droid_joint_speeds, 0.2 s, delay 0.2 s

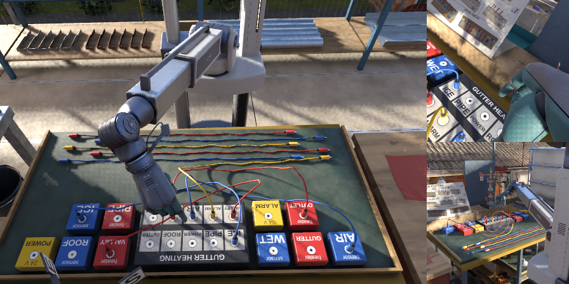R joints 21 104 224 37 -83 -31, 773 -130 184, -8 32 -94, 95 32 3, 43, tips 15 5 122, 15 90 122, 7 36 86, -8 31 78, -18 33 71. Torso joints 575. Base. Camera 1138 -63 849, -64 4 -77, 6 100 0

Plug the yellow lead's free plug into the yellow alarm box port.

[-0.18, 0.11, -0.050, -0.22, 0.06, -0.08, 0.60, 0.000, 0.010, 0.000, 0.001, -0.067, 0.007, 0.000, 0.000, 0.000, 0.000, 0.000, 0.000, 0.000, 0.000, 0.000, 0.000, 0.000, 0.000, 0.00]
